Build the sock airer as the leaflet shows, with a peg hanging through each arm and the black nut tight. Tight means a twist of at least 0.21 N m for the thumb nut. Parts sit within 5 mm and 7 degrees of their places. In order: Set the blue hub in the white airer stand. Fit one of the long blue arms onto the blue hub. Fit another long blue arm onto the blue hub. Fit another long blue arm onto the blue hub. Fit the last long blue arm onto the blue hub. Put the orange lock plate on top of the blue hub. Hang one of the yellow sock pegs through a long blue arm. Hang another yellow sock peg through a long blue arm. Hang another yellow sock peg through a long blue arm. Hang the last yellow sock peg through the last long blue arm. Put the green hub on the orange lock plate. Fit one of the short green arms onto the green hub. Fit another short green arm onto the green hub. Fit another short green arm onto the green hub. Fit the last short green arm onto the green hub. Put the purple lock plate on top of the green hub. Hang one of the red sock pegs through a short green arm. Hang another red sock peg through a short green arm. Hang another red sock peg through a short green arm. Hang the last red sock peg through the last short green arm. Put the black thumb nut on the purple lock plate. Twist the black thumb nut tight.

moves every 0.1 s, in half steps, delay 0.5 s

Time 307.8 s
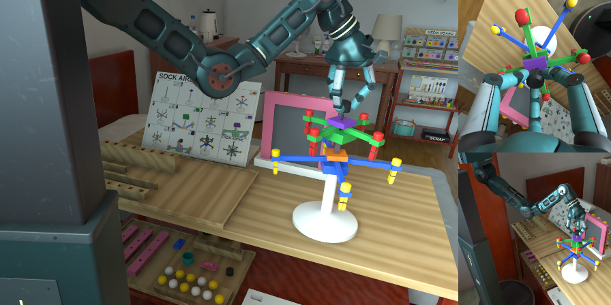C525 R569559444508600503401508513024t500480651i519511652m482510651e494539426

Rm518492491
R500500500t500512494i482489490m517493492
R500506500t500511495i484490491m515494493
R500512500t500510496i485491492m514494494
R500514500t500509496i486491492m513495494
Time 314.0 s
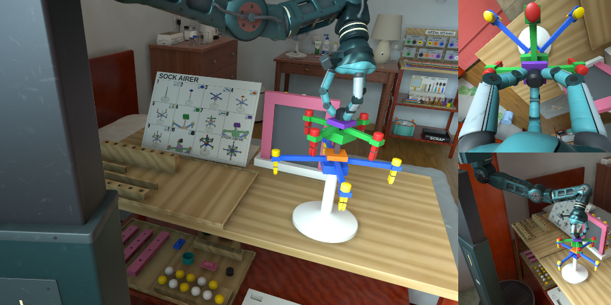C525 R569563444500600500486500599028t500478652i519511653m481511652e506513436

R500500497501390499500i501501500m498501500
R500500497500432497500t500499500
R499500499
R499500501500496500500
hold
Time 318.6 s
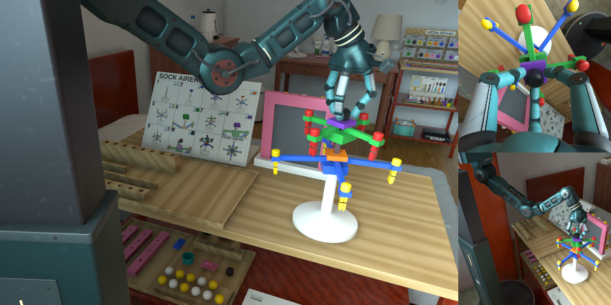C525 R568563444500600500400500502036t500474653i523513652m477513653e496537426

R499500501500570500500t500503499i496498498m503498499
R499502501500600500500t500506497i492495495m508495496
R499502501500616500500t500510495i487493493m513493493
R500500500499616501500t500512495i486492493m513492493
R500500500499604501500
R500498500500592500500t500511495m512493494
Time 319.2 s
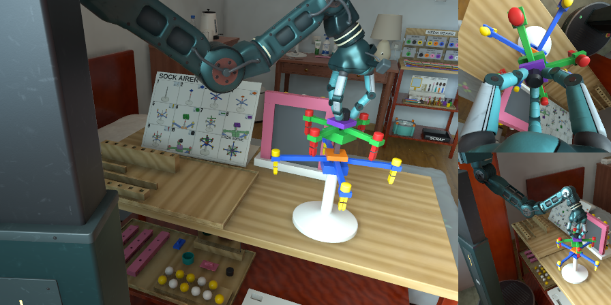C525 R568563444500600500402500517027t500479654i519511654m481511653e496536427

R500498500499576499500t500510495i488493494m511493494
R500498500499544499500t500508497i491495496m508495496
R500498500500514500500m508495496
Rt500508497m508495496
Rm508495496
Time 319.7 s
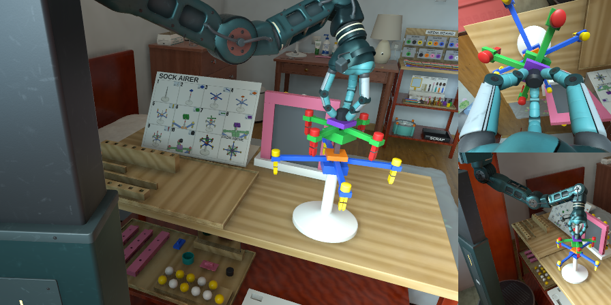C525 R568563444499600500459500591025t500479653i518510653m482510652e503521435

hold
hold
R500498500
hold
hold
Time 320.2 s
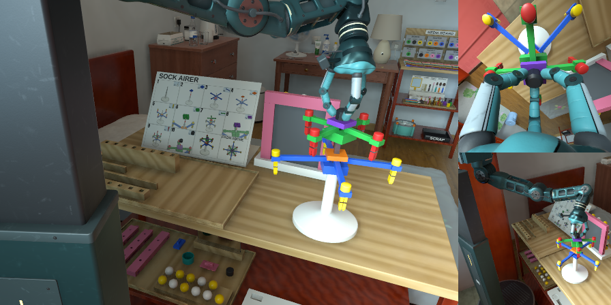C525 R568563444500600500494500600026t500479653i518511653m482511652e507510436

R500498500500496500500t500506498i494496498m505496498
R500498500500490500500t500501500i499499500m501499500
R500498500500480500500t500499500i501500500m499500500
R500498500500464500500t500499500m499501500
R501500501500430500500t500498499i501501499m498501499
R500500500501398499500t500498499i502501499
R499500499500384500500t500496499i504502499m497502500
R497500497500382500500t500497500i503502500
R499500499500382500500i502501500
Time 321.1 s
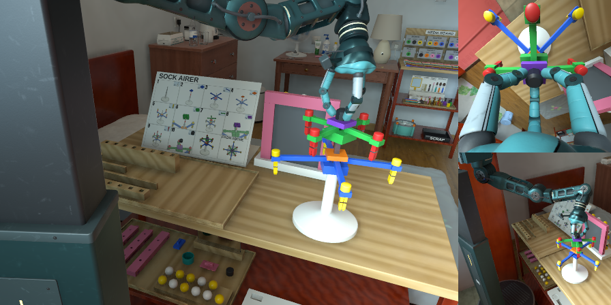C525 R568563444500600500488500599027t500478653i519511654m481511653e506513436

R500500497500390500500
R501500499500430497500t500501500
R500500500501474499500i499500500
hold
hold
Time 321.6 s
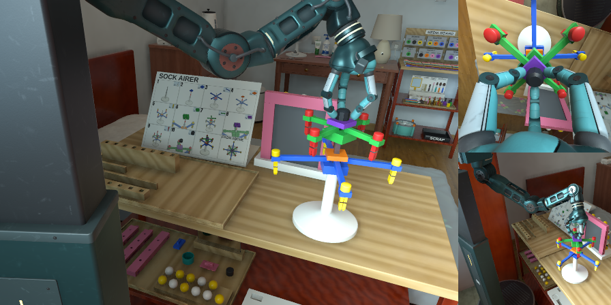C525 R568563444499600500414499552036t500473652i523513653m478513652e498532431

hold
hold
R499500499
R499502499
hold
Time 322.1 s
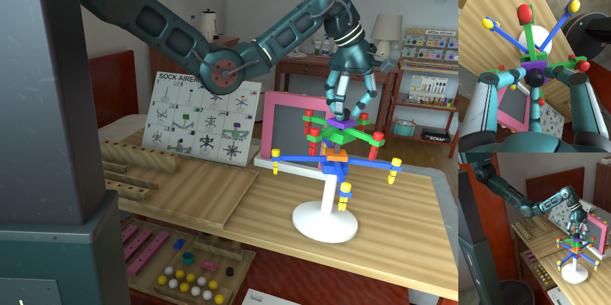C525 R569563444500600500400500501036t500474653i523513653m477513652e496537426

hold
hold
R500498500500504500500t500505500i495497500m504498500
R500498500500510500500i491495500
R500500500500520500500t500505500i495497500m504498500
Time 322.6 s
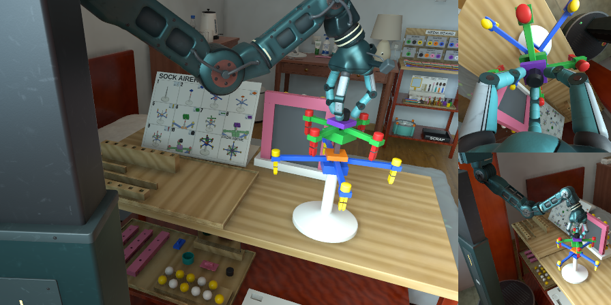C525 R568563444500600500400500501036t500474653i523513653m477513652e496537426

R500500500500536500500t500505500i499500500m502499500
R499500501499570501500t500503498i495497497m504498498
R499502501499602501500t500506497i490494495m509495496
R499502501500616500500t500509496i487493494m512493494
R499500501499616499500t500510496i487492494m513493494
R500500500497606500500
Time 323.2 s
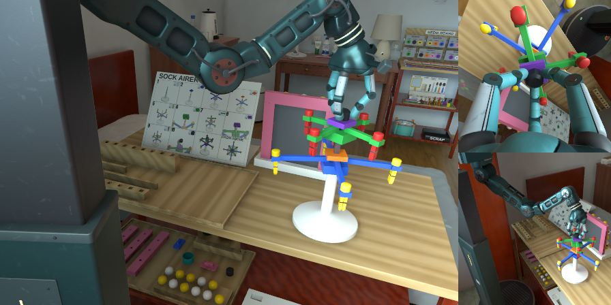C525 R568563444500600501401500513028t500478653i519511653m480512653e496537426

R500498500499592501500
R500498500500576500500t500509496i488493494m511494495
R500498500500544500500t500507497i491495496m508495496
hold
hold
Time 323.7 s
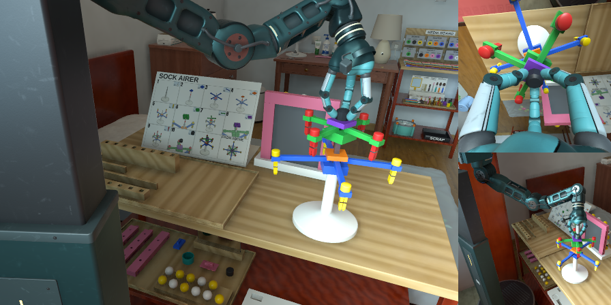C525 R568563444500600500451500587025t500479652i518510652m481511652e500526433

hold
hold
hold
hold
hold
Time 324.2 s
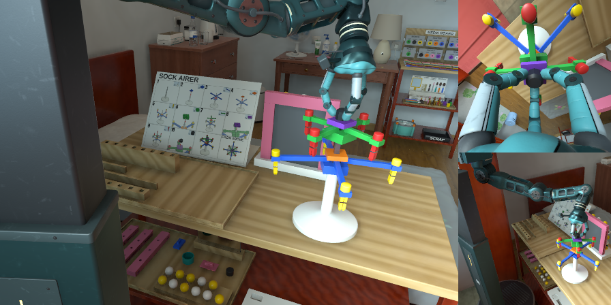C525 R568563444500600500494500600026t500479652i518510653m481511652e507510436

R500498500500496500500t500504498i494497497m505497498
R500498500500490500500t500501500i499499500m501499500
R500498500500480500500t500499500i501500500m499500500
R499498501500464500500t500499500i501501500m499501500
R499500501500430500500t500498500m498501500
R500500500501398499500t500498500i502501500m497501500
R499500499500384500500t500497500i502501500
R499500499500382500500t500498499i502501499
R499500499500382500500i502501500
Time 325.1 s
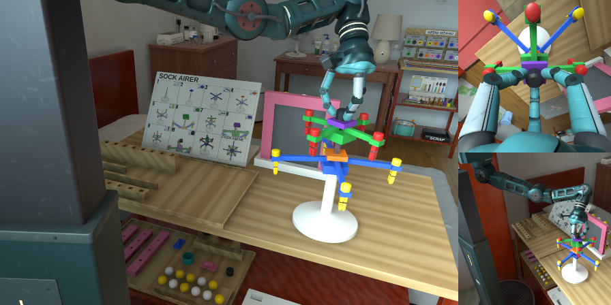C525 R568563444500600500488500599028t500478653i519511653m480511652e506513436

R500500497501390499500i502501500
R501500499500430497500
hold
R500500500500496500500
hold
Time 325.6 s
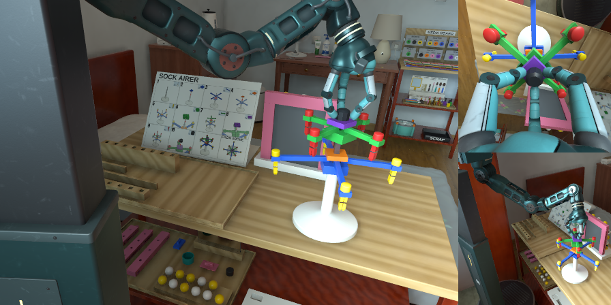C525 R568563444499600500421499561034t500474653i521512653m478513652e498532431

hold
hold
hold
R499500499m499500500
hold
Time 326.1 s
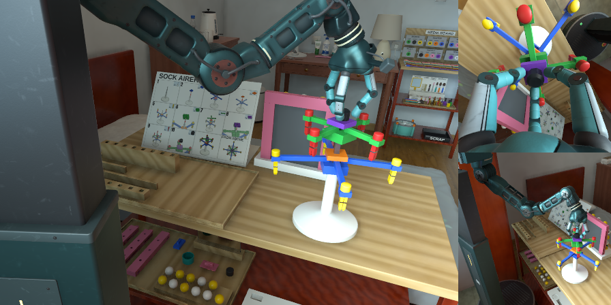C525 R569563444501600500400501501037t500473652i523514653m477513652e496537426

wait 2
R499500501500504500500t500504501i495497500m505497500
R499500501500510500500t500510501m509495500
R500500500500522500500t500510500i495497499m504497500
R500500500500538500500t500500499i495497500m505497500
R497502500499570501500t500504498i495497498m505497498
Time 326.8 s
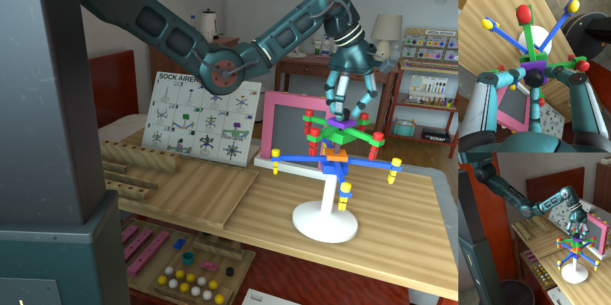C525 R568563444500600500400500501037t500473652i524514653m477513652e496537426

R497502500500600503500t500508496i490494495m510495495
R499502499500614500500t500513495i487492493m513492493
R499500501499616499500
R497500500499606501500
R497500500499592501500
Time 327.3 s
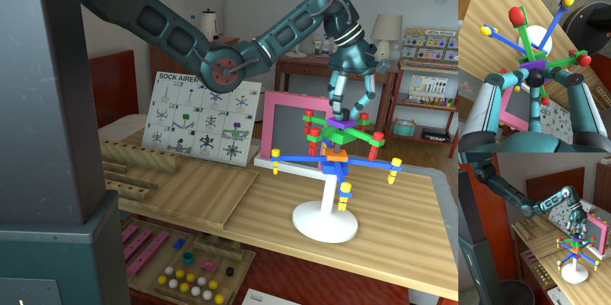C525 R569563444500600500402500518027t500478653i520511653m481511653e496536427

R499498501500574500500
R499498501500542500500
R497498500500514500500t500510496i488493494m512493494
R497498500500502500500t500508497i491494496m509494496
Rt500509497i489494495m511494495
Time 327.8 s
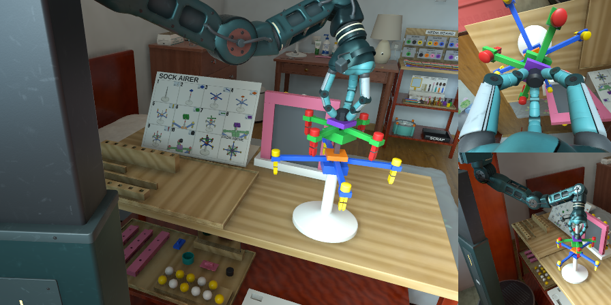C525 R569563444500600500460500592025t500479653i519511653m483510653e503522434

Rt500506498i493496497m507496497
R499500501500494500500t500502499i498499499m502499499
R499500501500488500500t500499500i501500500m499500500
R499500501500476500500t500499500i501501500m499501500
R499500501501456501500t500498500i501501500m499501500
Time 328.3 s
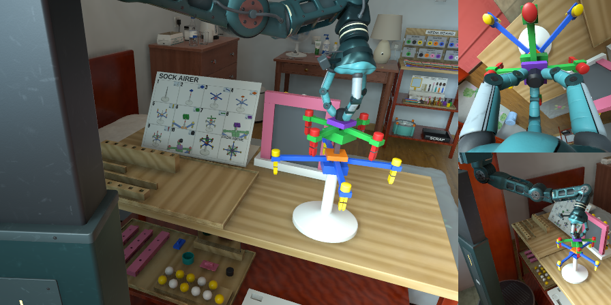C525 R569563444500600500494500600025t500479653i519511653m482510653e507511436

R499500501501422501500t500498500i502501500m498501500
R499500501501394499500t500496499i503502499m496502499
R499500499501384499500
R497498497500382500500i502501500
R500498497499382499500m499500500
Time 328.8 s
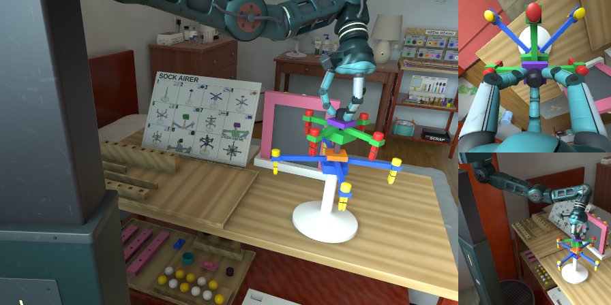C525 R569563444500600500485500599029t500477653i520512653m481511653e506514436

R501500499500396497500
R501500499501440499500
R499500499500480500500
R499500499
hold
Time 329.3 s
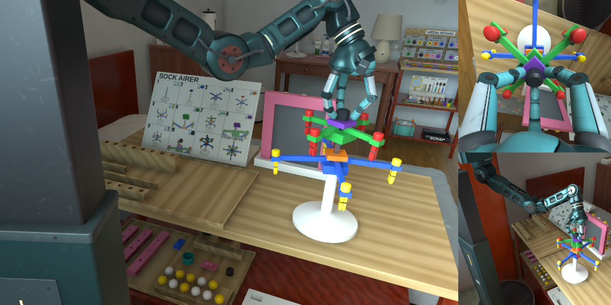C525 R568563444499600500412499548037t500473652i523513652m477513652e497533430

Rt500503500i496498500m503498500
R500500500500506500500t500509500i491495500m508495500
R500500500500512500500t500501500i498499499m502499499
R500500500500522500500t500504498i494496497m506496497
R499500501500542500500t500507497i490494495m509495496
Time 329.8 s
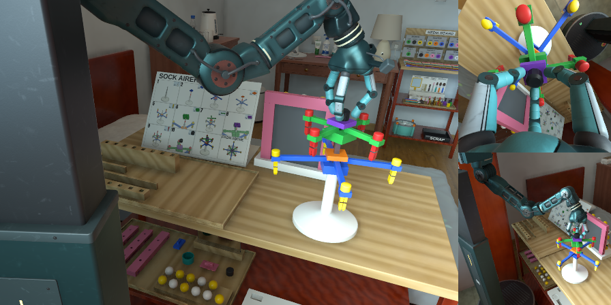C525 R568563444500600500400500501038t500473652i524514653m477514652e496537426

R499500501500578500500t500508497i490494495m510494496
R499500501500606500500i490494495m511494495
R500500503500616500500t500508497i489494495
R500498503499614501500
R501498501499602501500m511494495
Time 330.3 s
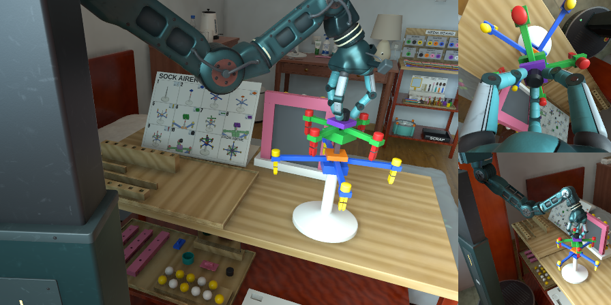C525 R568563444500600500401500510028t500477652i519511652m481511652e496537426

R501498501499590501500t500507497
R501498501500570500500
R500498500500538500500
hold
Rt500506498i491495496m509495496
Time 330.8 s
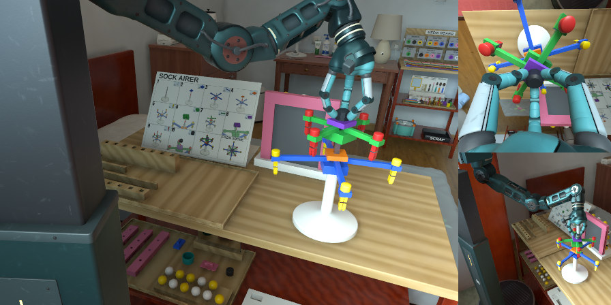C525 R568563444500600501446499584025t500479651i518510652m482511652e501525434

Rt500504499i493496497m507496497
R500498500500498500500t500502499i496498498m504498498
R500498500500494500500t500501500i499500500m501500500
R500500500500486500500t500499500i501500500m499500500
R500500500500474500500t500499500i501501500
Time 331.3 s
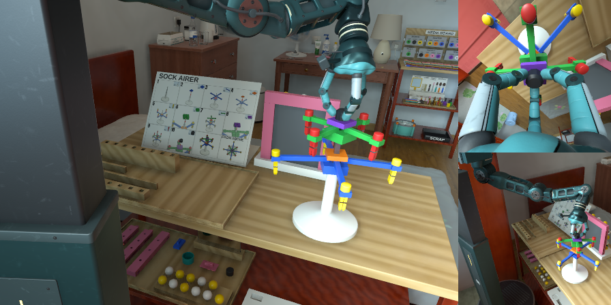C525 R568563444500600500494500600025t500479651i518510652m482511652e507511436

R500500503500450500500t500498499i501501499m498501499
R499500501500416500500
R497500500500392500500m499501500
R499500499500382500500
R499500499500382500500
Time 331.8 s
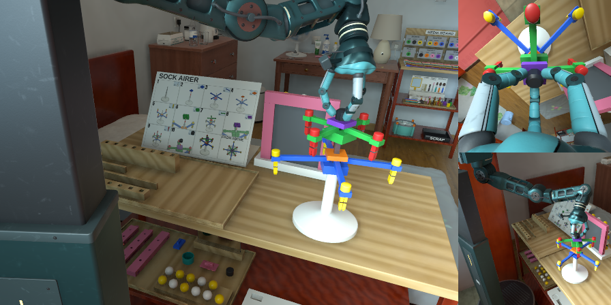C525 R568563444500600500486500599029t500477652i520511652m480511652e506512436

R500500497500382500500t500501500
R500500497501404499500i501501500
R500500497501450499500t500499501i502501501m499501501
R500500500
hold
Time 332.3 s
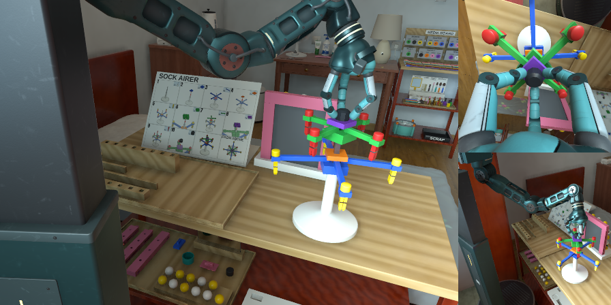C525 R568563444499600500416499554032t500475651i521512651m479512652e499530432

R500500500500500500500t500499500
Rm499500500
hold
R499500499500502500500t500504500i496498500m505497500
R499500501500506500500t500510500m505497500
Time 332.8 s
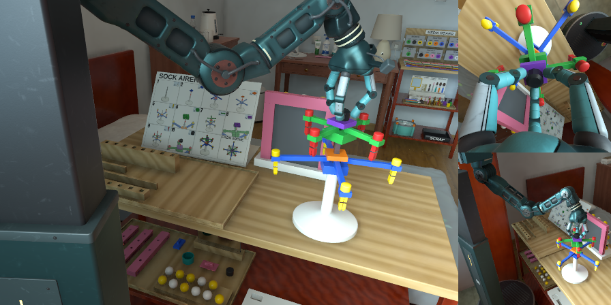C525 R568563444500600500400500501034t500475652i522513652m478513652e496537426

R499500501500514500500i496498500m505497500
R499500501500526500500t500499500i499500500m501499499
R499500501500550500500t500502498i494497497m506497497
R499500501499584501500t500506496i490494495m511494495
R499500501499608501500t500508496i489494495m511494495
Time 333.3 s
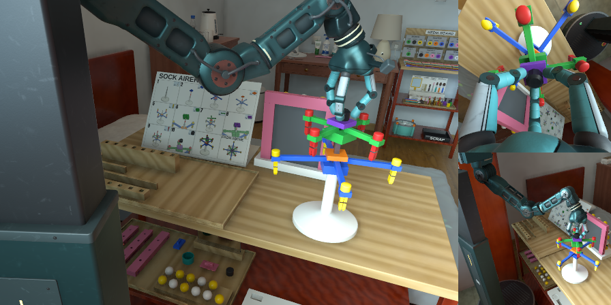C525 R568563444500600500400500502034t500475652i522513652m478513653e496537426

R501500501500618500500t500507497i492495496m509495496
R501498501500612500500t500508497i491495496m510494495
R500498500499600499500t500509497i489494495m511494495
R500498500499588499500
R500498500500564500500t500508497i491494496m510494496
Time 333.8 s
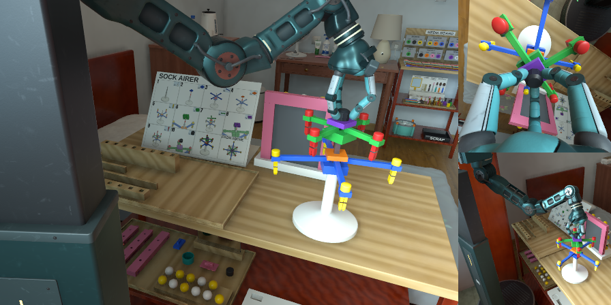C525 R568563444499600500413499549026t500478652i519511652m482510652e497534429

R500498500500530500500t500506498i493495497m508495497
hold
hold
R500500500500494500500t500505498i495497498m506497497
R500500500500490500500t500501499i498499499m502499499
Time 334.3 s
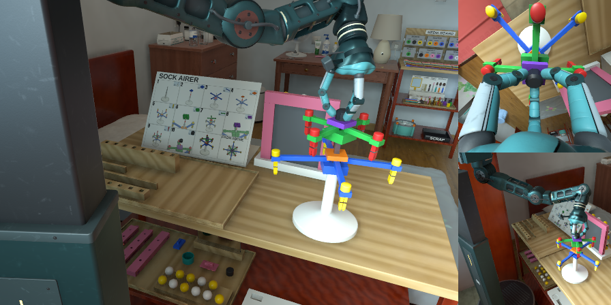C525 R568563444500600500487500599026t500479652i519511652m482510652e505516435

R500498500500480500500t500499500i501500500m499500500
R500500500500462500500t500499500i501501500m499501500
R500500500501430501500t500498500i501501500m498501500
R500500500501400501500t500498500i502501500m498501500
R497500500500384500500t500497500m497501500
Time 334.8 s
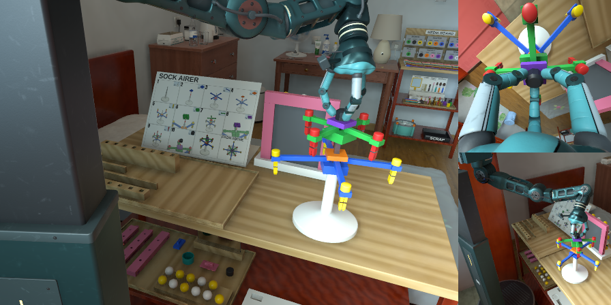C525 R568563444500600500492500600026t500478652i519511652m482511652e506511436

R497500500499380499500t500498500m497502500
R499500499499382499500i501501500
R500500497500390500500
R502500496501430499500
R501500499501474499500
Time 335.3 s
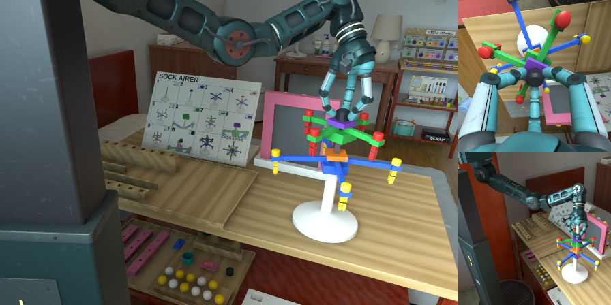C525 R568563444499600501436499577032t500475652i521512652m479512653e501525434

R500500500
hold
Rt500503500i498499500m503498500
R499500499500506500500t500508500i496498500m508496500
R499500499500510500500t500505500i496498500m505497500
